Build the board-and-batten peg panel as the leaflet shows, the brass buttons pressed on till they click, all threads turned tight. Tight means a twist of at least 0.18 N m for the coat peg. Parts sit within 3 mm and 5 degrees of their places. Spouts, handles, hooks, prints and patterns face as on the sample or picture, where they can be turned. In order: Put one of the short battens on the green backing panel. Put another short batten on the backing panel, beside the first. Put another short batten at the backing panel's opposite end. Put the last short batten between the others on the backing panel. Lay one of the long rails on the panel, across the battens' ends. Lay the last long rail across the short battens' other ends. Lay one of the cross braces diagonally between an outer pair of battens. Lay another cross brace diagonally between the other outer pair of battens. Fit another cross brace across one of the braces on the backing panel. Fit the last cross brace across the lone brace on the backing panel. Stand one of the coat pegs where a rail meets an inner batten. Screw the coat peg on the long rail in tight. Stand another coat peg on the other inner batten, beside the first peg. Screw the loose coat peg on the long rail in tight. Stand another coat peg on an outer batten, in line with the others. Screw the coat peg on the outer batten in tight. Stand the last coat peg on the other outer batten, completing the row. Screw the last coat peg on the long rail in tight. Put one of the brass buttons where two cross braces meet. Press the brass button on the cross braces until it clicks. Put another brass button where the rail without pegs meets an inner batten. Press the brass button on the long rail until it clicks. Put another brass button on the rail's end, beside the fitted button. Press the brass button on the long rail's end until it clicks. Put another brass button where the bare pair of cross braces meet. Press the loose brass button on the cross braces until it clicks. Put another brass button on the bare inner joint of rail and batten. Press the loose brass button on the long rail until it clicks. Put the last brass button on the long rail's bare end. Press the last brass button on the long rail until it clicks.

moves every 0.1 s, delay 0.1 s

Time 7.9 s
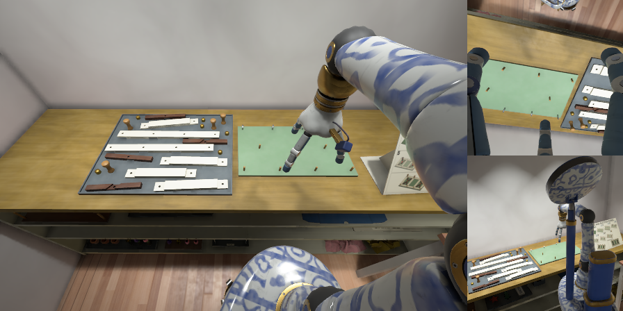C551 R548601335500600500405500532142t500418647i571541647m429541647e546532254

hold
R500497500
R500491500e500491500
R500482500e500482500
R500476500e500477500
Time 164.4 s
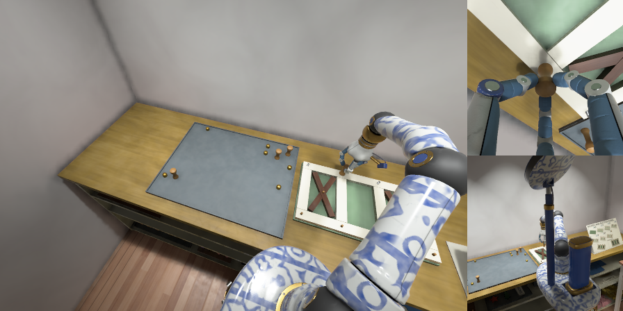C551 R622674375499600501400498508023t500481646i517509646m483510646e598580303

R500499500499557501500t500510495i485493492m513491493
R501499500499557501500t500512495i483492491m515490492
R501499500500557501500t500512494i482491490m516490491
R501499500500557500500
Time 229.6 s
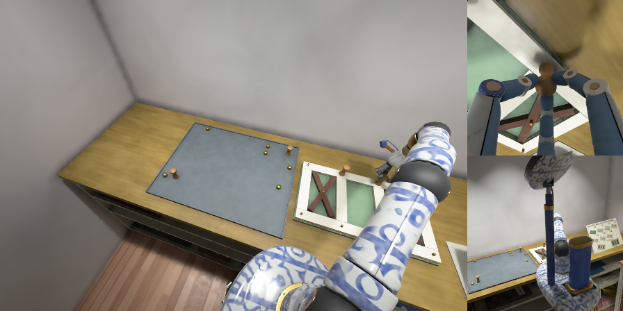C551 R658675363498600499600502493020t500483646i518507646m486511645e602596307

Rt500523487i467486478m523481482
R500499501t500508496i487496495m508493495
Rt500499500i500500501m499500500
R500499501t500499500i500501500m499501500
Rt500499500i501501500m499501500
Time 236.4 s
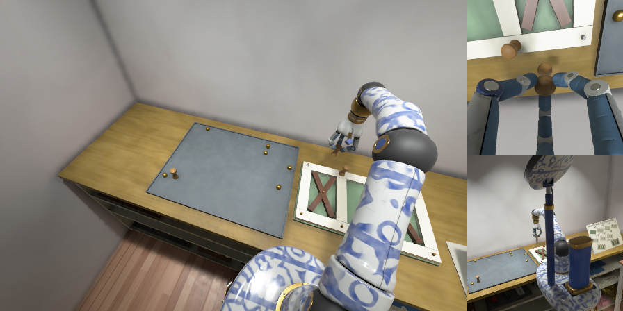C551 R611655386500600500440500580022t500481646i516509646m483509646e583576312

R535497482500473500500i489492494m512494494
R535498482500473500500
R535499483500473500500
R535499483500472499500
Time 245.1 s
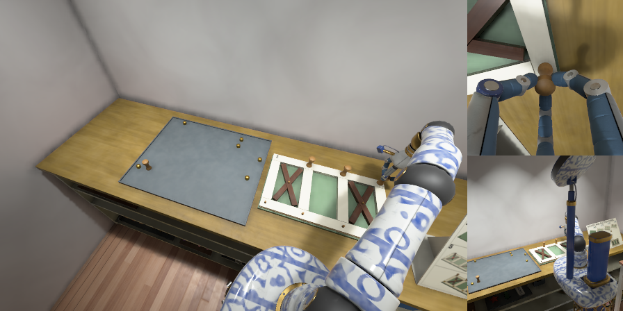C551 R659673363498600500594502535022t500481646i517508646m484510646e604596305

R500500500500557500500i482491491m515489491
R500499500499556500500
R499499500499556500500
R499500500500557500500
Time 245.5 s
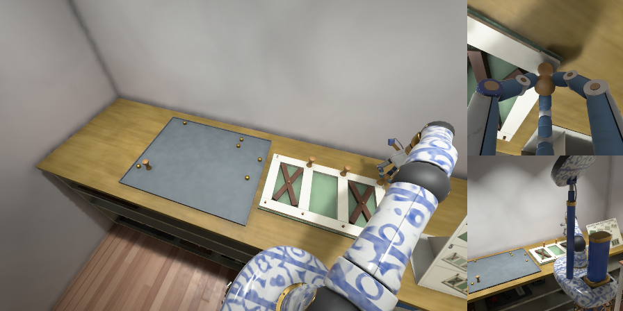C551 R659673362498600500589502455022t500481646i517509646m484509646e602596307

R499500500500555500500t500510495i487493493m512492493
R500499500499545500500t500503499i495498498m504497498
R500499500499530500500t500499500i500501500m499500500
R500500500500504500500t500499500i501501500m499500500
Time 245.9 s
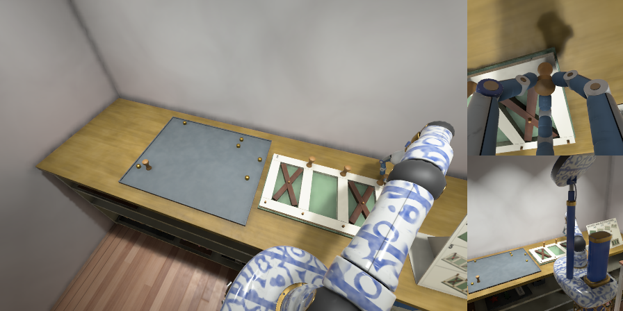C551 R659673362498600500537501407023t500480646i517509646m483510646e601596308

R500500500501478500500t500498500i501501500m499501500
R500500500501459500500t500498500i502501500m498501500
R500500500500450500500t500495500i505503500m495503500
R500500500500445500500t500495500i506503500m494504500
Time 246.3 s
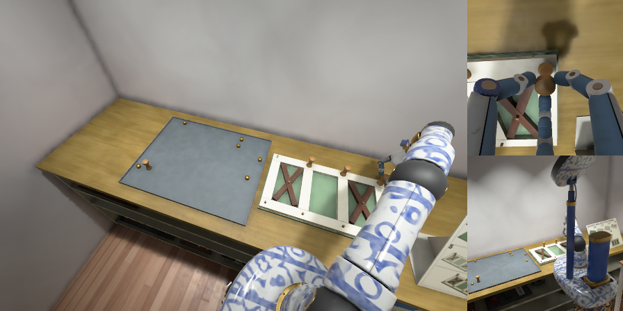C551 R659673363498600501568502427028t500477646i519511647m481511646e601596308

R500500499501445500500i504502500m496503500
R500499499501444500500i502501500m498501500
R500500500500445500500
R500500500500444500500
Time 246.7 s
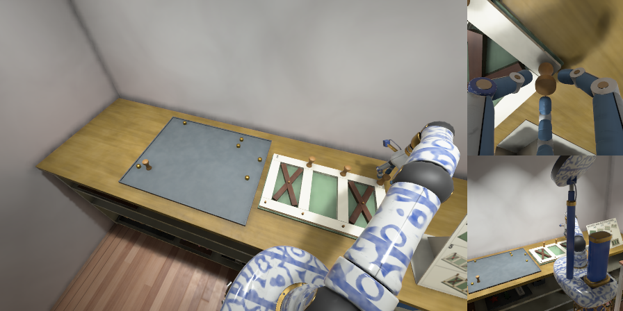C551 R659673362498600501599502489038t500473646i524513647m477514646e603595306

R500500500501444500500
R500499500501444500500
R500500500500445500500
R500500499500444500500
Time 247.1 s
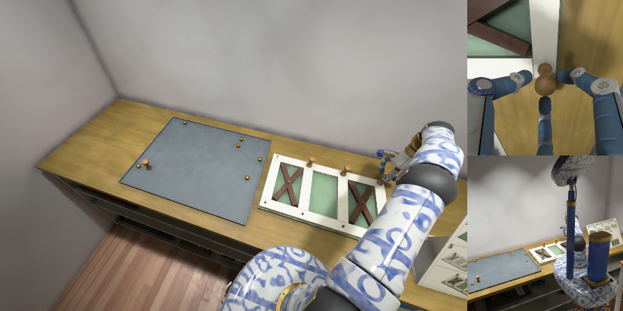C551 R659673363498600501576501565038t500473646i524513647m476514646e604595305

R500500499501444500500
R500499500501445500500
R500500500501444500500
R500500500500444500500
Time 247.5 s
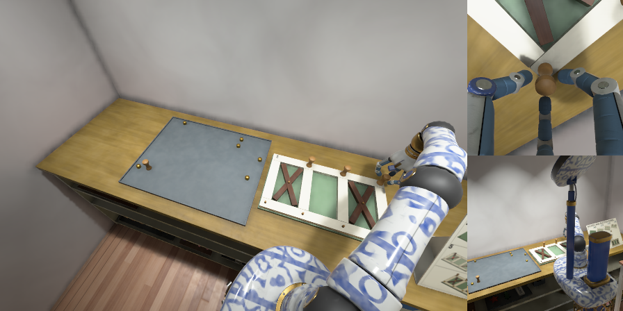C551 R659673363498600501494499600038t500473646i524513647m476514646e606596304

R500500500500445500500
R500500500501445500500
R500500500501445500500t500502500i497499500m502499500
R500499500501444500500t500507500i493496500m507496500
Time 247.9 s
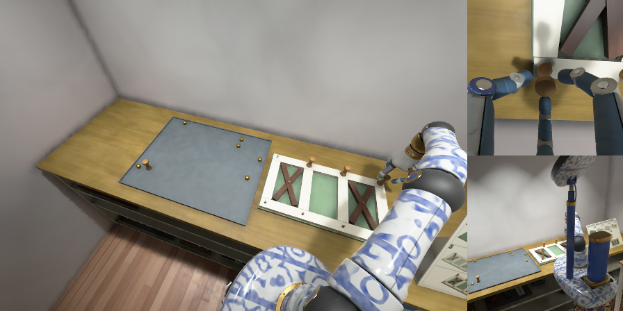C551 R659674362498600500423498564038t500473646i524513647m476513646e607597302

R500500500501448500500t500511500i490495500m510494500
R500500500501468500500t500501500i497499499m502499499
R500500500500488500500t500505498i491495496m508496496
Rt500510495i486491492m515492492
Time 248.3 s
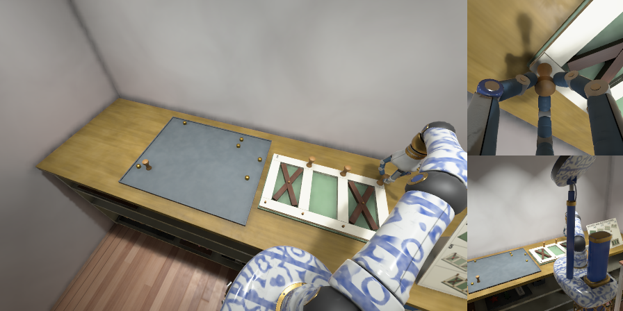C551 R659673363498600501400498509026t500479646i518511647m481510646e608597301

R500499500500500499500t500512495i485491492m516492492
Rt500508497i488493494m512494495
R500499500500500500500
hold
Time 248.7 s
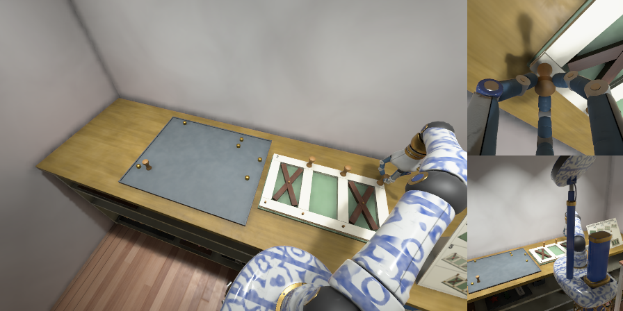C551 R659674362499600500400499508022t500481646i516510646m483509646e608596301

hold
R500499500500523500500
R500499500500546500500
R500499499499556500500t500509496i487494494m512493494
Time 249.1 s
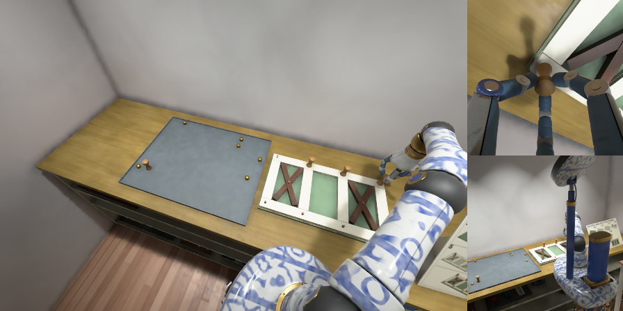C551 R659674363498600500405498530022t500481646i517509646m483510646e608597301

R500499499499557500500t500510495i485493492m513492493
R500499500499557500500t500512494i483492490m515490491
R500499500499557500500i482491490m516490491
R500499499499556500500
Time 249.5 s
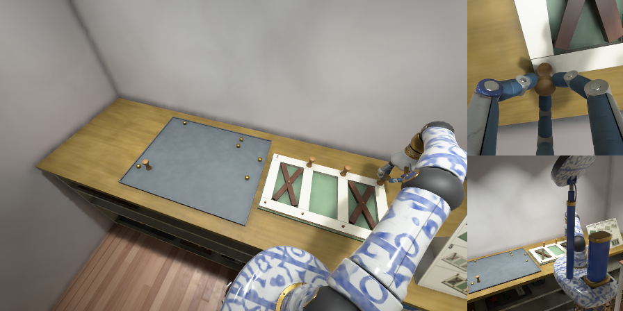C551 R659674363498600500459499591022t500481645i517509646m484510645e606596303

R500499499499556500500e500500500
R500499499500556500500i482492490
R500499499500557500500
R500499500499556500500
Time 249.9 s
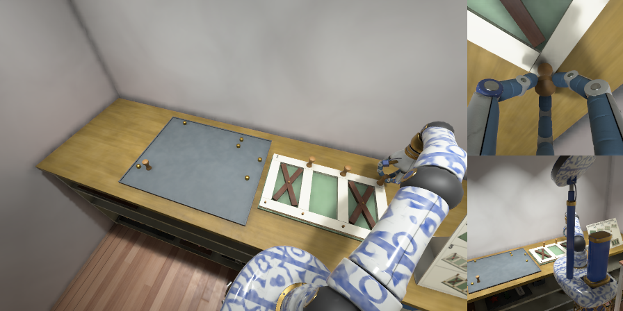C551 R659674362499600501539500592022t500481645i516509646m484510645e606596303

R500499500499556501500
R500499500500557500500
R500499499500557500500
R500499499499557500500
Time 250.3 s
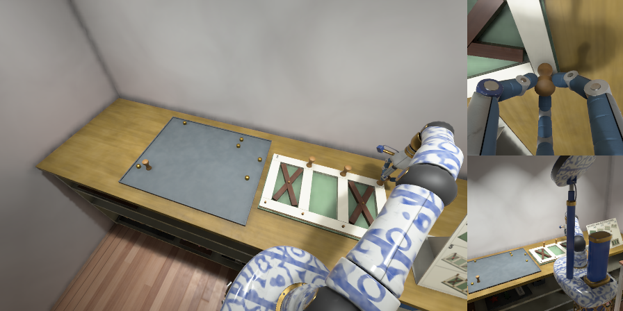C551 R659674363498600500591501542022t500481645i516509646m484509645e604596305

R500499500499557500500
R500499500499556500500
R500499500500556500500
R500499500500557500500
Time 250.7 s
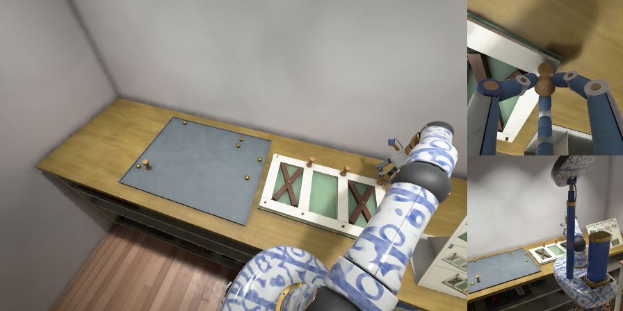C551 R659674362498600500588501452022t500481645i516509645m484509645e603596307

R499499500499557500500
R499499500499557500500
R500499500500555500500t500509496i486494494m512492494
R500499500500545500500t500503499i495498498m504497498
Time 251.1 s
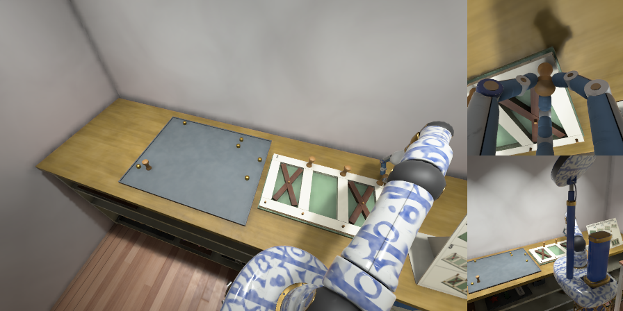C551 R659674362498600500533500406022t500481645i516509645m484509645e601596308

R500499500500530500500t500499500i501500500m499500500
R500499500500504500500t500499500i501500500
R500499500500478500500t500498500i501501500m499500500
R500500500500459500500t500498500i501501500m498501500
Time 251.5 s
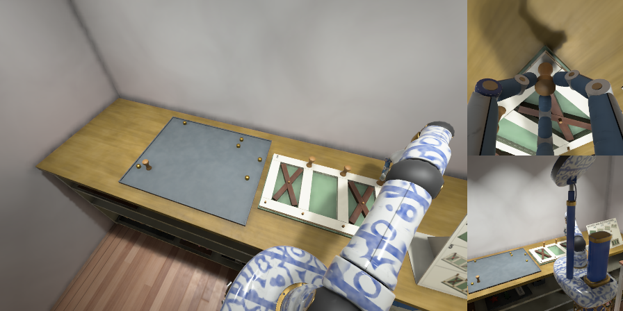C551 R659674363498600500497500400026t500479646i518510646m482510646e600596309

R500500500501449500500t500495500i504502500m496503500
R500500499501445500500i505503500m495504500
R500500499500444500500t500496500
R500500500500444500500
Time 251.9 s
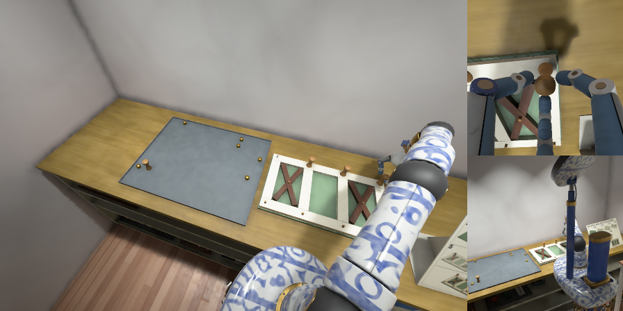C551 R659674362498600500565501424035t500474646i522513646m478513646e602596308

R500500500501444500500
R500499500501443500500
R500499499501444500500
R500500499501445500500
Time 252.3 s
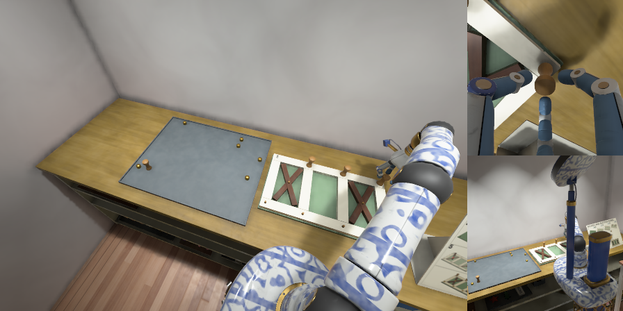C551 R659674363498600500599502487039t500473646i524514646m476514646e603596306

R500500500501444500500
R499500501500444500500
R500500500500444500500
R500500499501444500500
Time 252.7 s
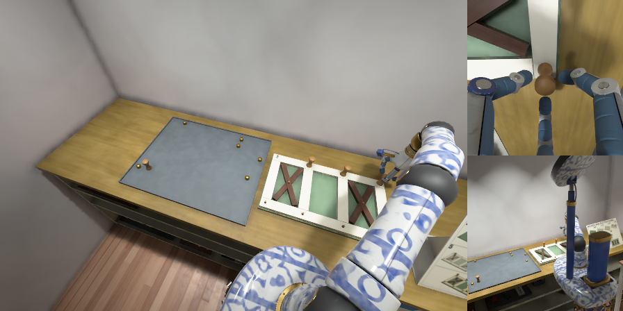C551 R659674363498600500577501564039t500473646i524514646m476514646e604596305

R500500500501444500500
R500500500500444500500
R500500500500444500500
R500500500501444500500
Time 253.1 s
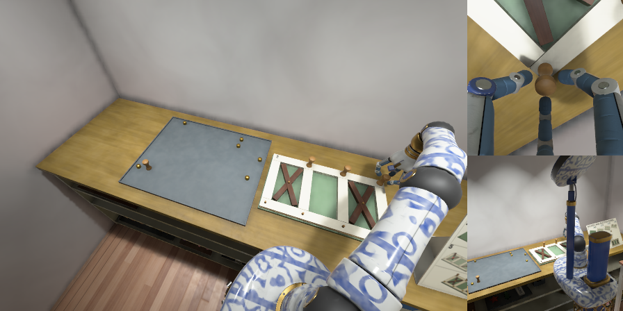C551 R659674362498600500494500600039t500473646i524514646m476514646e606596303

R500499500501444500500
R500499500501444500500
R500500500501444500500t500501500i498499500m502499500
R500500500501444500500t500507500i493496500m506496500
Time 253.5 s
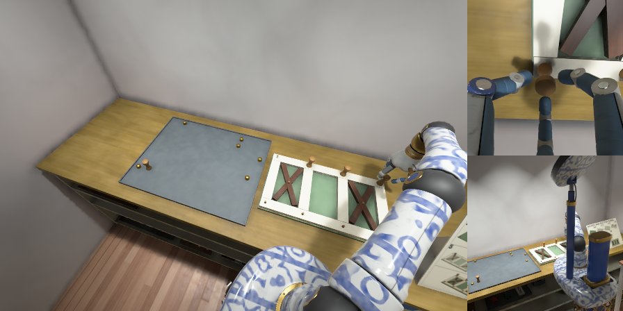C551 R659674363498600500423498564039t500473646i524514646m476514646e607597302

R500500500501448499500t500510500i490494500m509494500
R500500500500466499500t500505501i496497500m505497500
R500499500500487500500t500503499i494497498m506497498
Rt500508496i488493494m512494494
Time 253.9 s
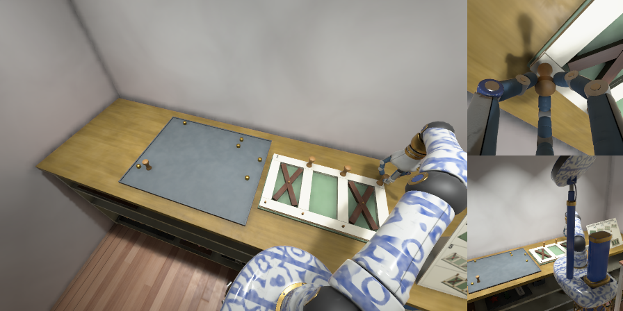C551 R659674363498600500400498508025t500480647i518511647m481510647e608597301

Rt500514493i482489489m519490490
R500500500500504500500m518491490
R500500500500523500500t500512494
R500499499499544500500
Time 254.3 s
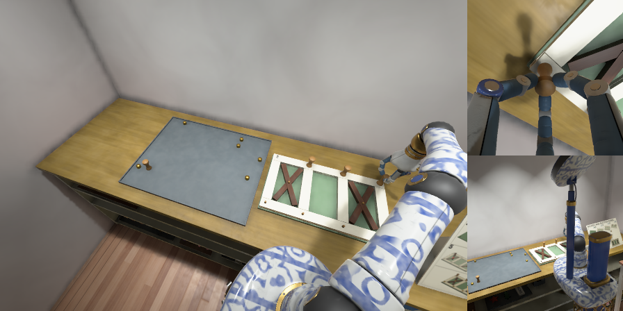C551 R659674363498600500401498514022t500481645i516509646m483510646e608597301

R500499499499555500500m516491491
R500499500499557500500
R500499500499557500500
R500499500499557500500
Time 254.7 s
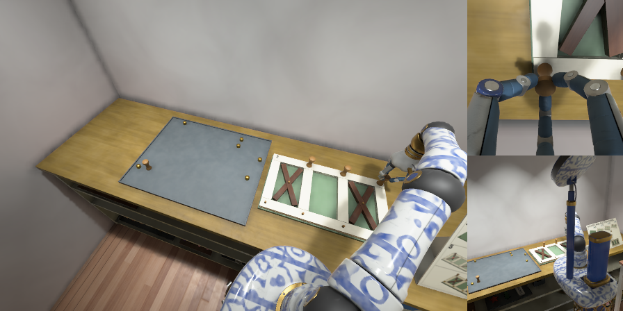C551 R659674363498600500440499580022t500481645i517509646m484510646e607597302

R500499500500557500500
R500499500500556500500
R500499500499556500500
R500499500499557500500
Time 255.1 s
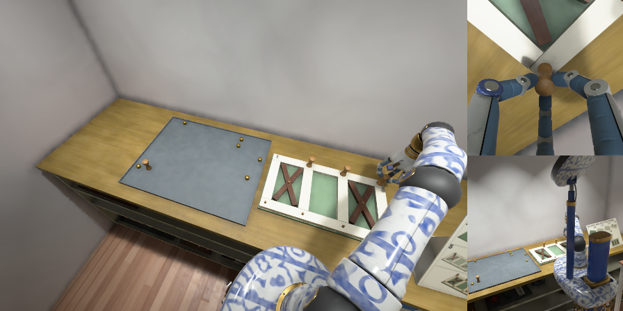C551 R659674363498600501509499600022t500481645i517509646m484510646e606596304

R500499499499556500500
R500499499499556500500
R500499500500557500500
R499499500500557500500
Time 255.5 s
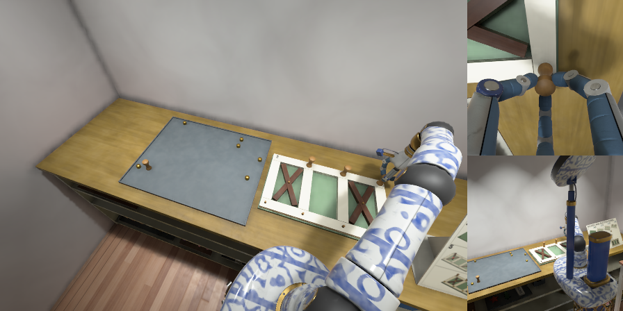C551 R659674362498600500586501551022t500481645i517509646m484509645e604596305

R499499500499556500500i482492490m515490491
R500499500499557500500
R500499500500557500500
R500499500500556500500
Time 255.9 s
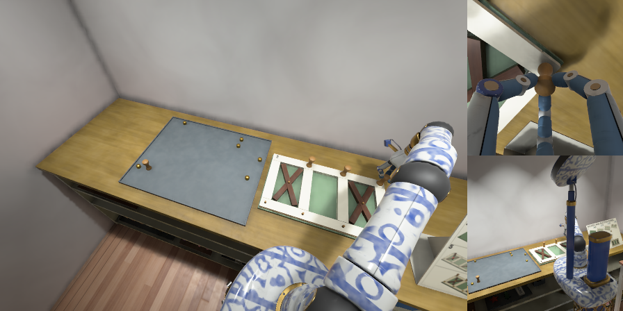C551 R659674362498600500596502471022t500481645i516509646m483509646e602596307

R500499500499557500500
R499499500499556500500
R499499500500556500500
R500499500500555500500t500510496i487493494m512493494
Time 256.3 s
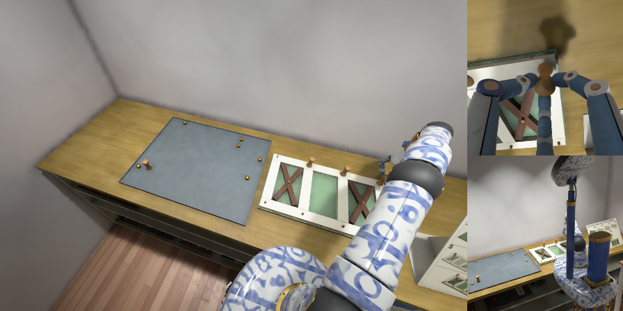C551 R659674362498600500543501410022t500481645i516509646m483509646e601597308

R500499500499545500500t500503499i495498498m504497498
R500499500499530500500t500499500i501500500m499500500
R500499500500504500500t500499500i501501500m499500500
R499499500501478500500t500498500i501501500m499501500
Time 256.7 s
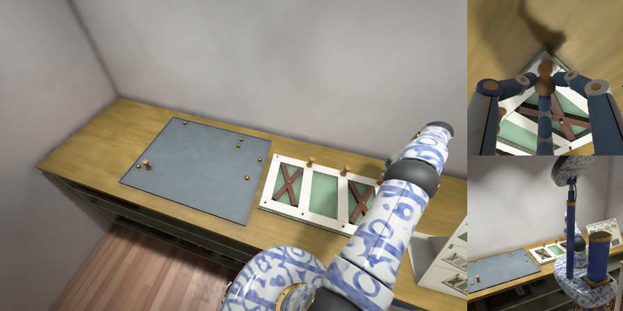C551 R659674362498600500489500401025t500479646i518510646m482510646e600597310

R500500500501459500500t500498500i501501500m498501500
R500500499500449500500t500495500i505502500m496503500
R500500499500446500500i506503500m496503500
R500499500501444500500t500496500i504502500
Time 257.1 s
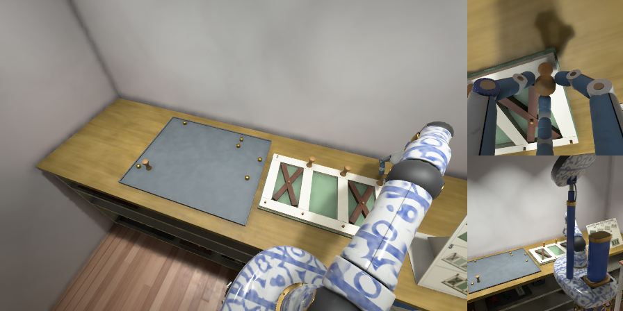C551 R659674362498600500549501413032t500476646i521512646m479511646e601596309

R500500500501444500500m498502500
R500500500501444500500
R500500500501444500500
R500500500500444500500
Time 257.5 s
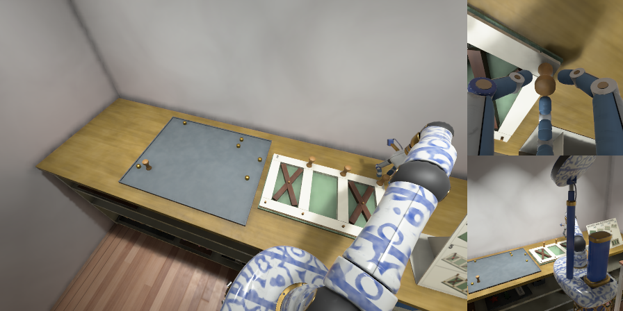C551 R659674363498600501594502466038t500473646i523513646m477513646e602596307

R500500500500444500500
R500500499501444500500
R500499499501444500500
R499499500500444500500
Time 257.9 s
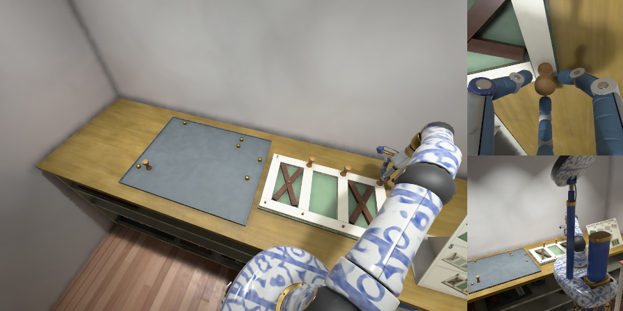C551 R659674362498600501583501556038t500473646i523513646m477514646e604595306

R500500500500445500500
R500501500501445500500
R500500500501444500500e506501494
R500499500500444500500
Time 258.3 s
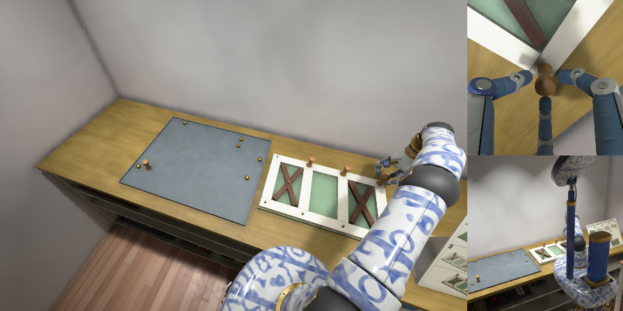C551 R659674363498600501516500599038t500473646i523513646m477514646e605596304

R501500499500445500500
R500500500501445500500
R500499500501444500500
R500499500501444500500t500501500i498499500m501499500
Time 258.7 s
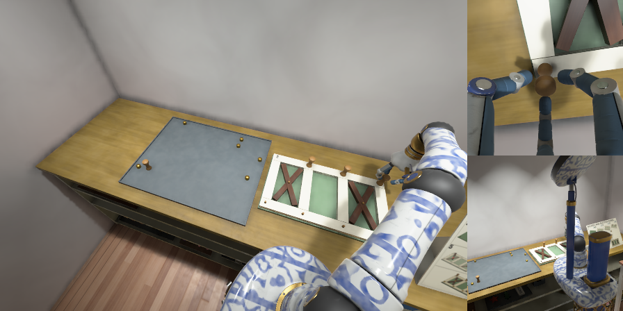C551 R659674362498600500446499584038t500473646i523513646m477514646e607597302

R500500500501444500500t500507500i493496500m506496500
R500500500501448500500t500511500i490495500m509494500
R500500500500467500500t500506500i496498500m504497500
R500500500500488499500t500503499i494497498m506497498
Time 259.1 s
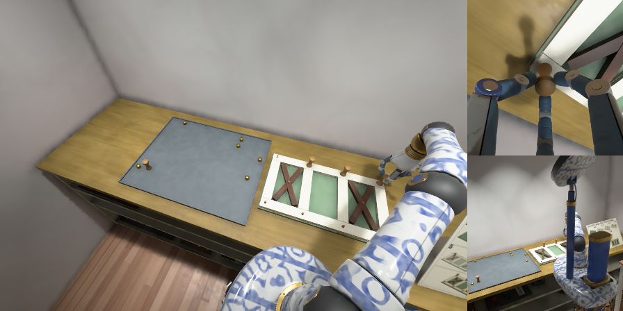C551 R659674363498600500401498513025t500480646i517510647m482510647e608597301

Rt500507496i488492493m512494494
Rt500513493i482488488m518491489
R500500500500504500500i483489490m518491490
R500499500500523500500
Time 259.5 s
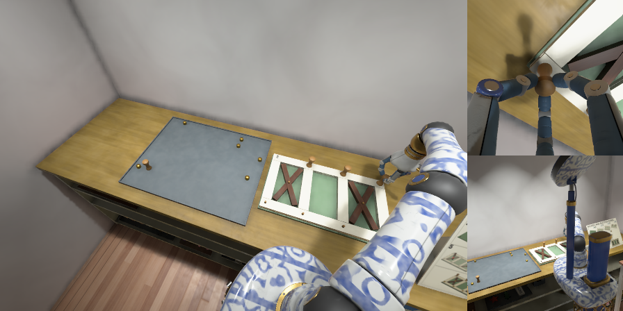C551 R659674362499600500400499509022t500481645i516510646m483509645e608597301

R500499500500544500500
R500499500499555500500
R500499500499556501500m516491491
R500499500499557500500
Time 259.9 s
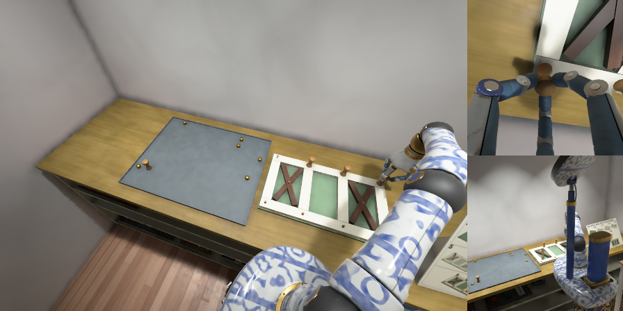C551 R659674363498600500425499567022t500481645i516509646m483510645e607597302

R500499500499557500500
R500499499500557500500
R500499499500556500500
R500499500499557500500
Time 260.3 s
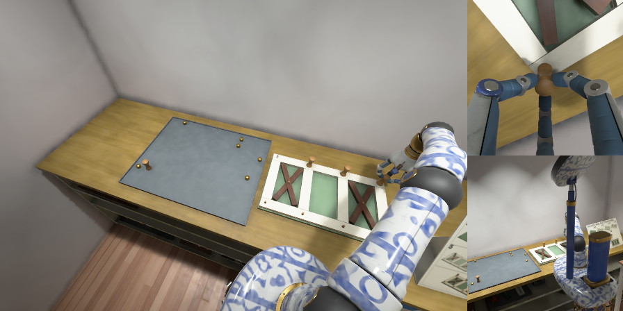C551 R659674362498600501499499600022t500481645i517509646m484510645e606596303

R500499500499556500500
R500499500499557500500
R500499500499557500500
R500499499500556500500
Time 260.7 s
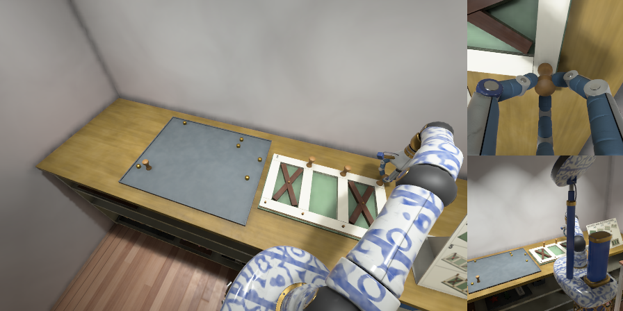C551 R659674363498600500567501575022t500481645i517509646m484509645e604596305

R500499499500556500500
R500499500499557500500
R500499500499556500500
R500499500499557500500
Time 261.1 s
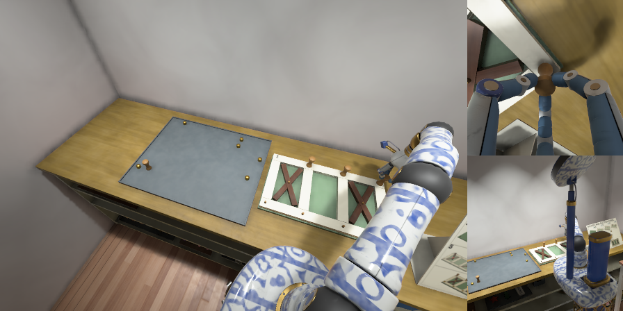C551 R659674363498600500600502491022t500481645i517509646m484509645e603596306

R500499500499557500500
R499499500500556500500
R499499500500556500500
R500499500499556500500
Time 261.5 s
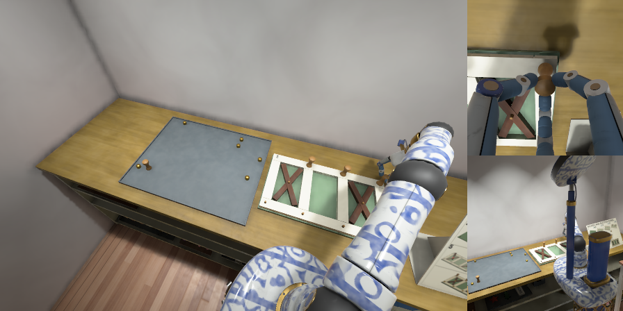C551 R659674362498600501560502420022t500481645i517509646m484509645e601596308

R500499500499555500500t500509496i486493493m511493494
R500499500499545500500t500503499i495497498m504498498
R500499500500530500500t500499500i501500500m500501500
R499499500500504500500t500499500m499501500
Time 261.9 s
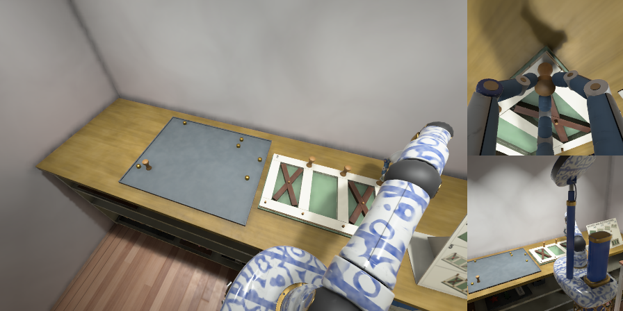C551 R659674362498600500498500400022t500481646i517509646m483510645e600597309

R499499500500479500500t500498500i502501500m499500500
R500500500500459500500t500498500m498500500
R500500500501448500500t500495500i505503500m496502500
R500500499501445500500i505503500m496503501
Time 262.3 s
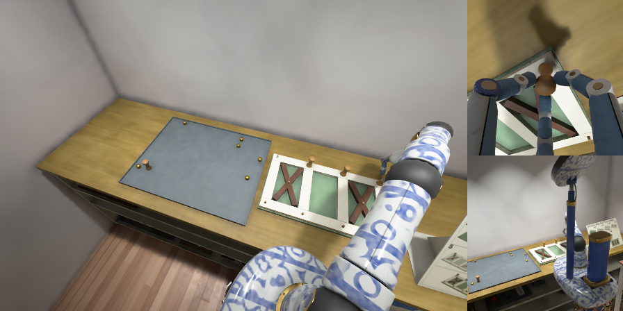C551 R659674363499600500529501404028t500478646i520510646m481511646e600597309

R500500499501445500500t500496501i504503500m496502501
R500500500500444500500m497502501
R500500500500443500500
R500500499501444500500t500499500
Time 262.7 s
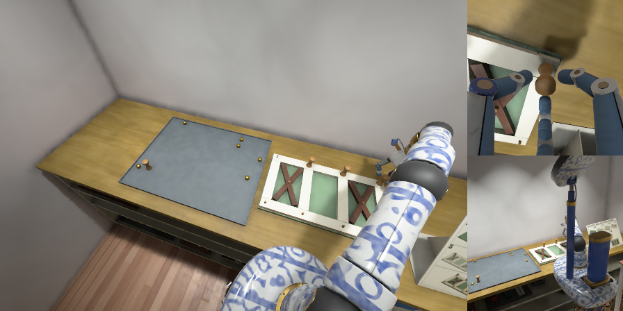C551 R659674363499600500585501448037t500473646i524513646m477513647e602596308

R500499499501445500500
R500499500501444500500
R500500501500444500500
R500500500500444500500
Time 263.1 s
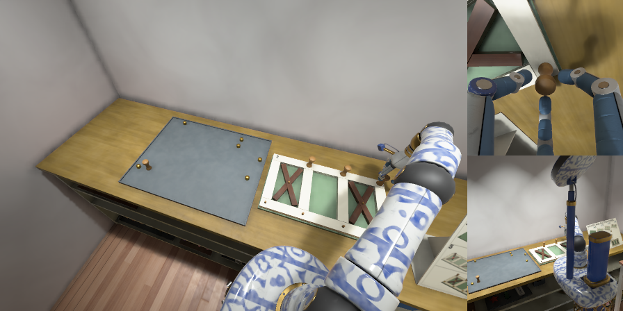C551 R659674362498600501593501537039t500473646i524514646m476514647e603595306

R500500500501445500500
R500500500501444500500
R500500500500444500500
R499500500500444500500
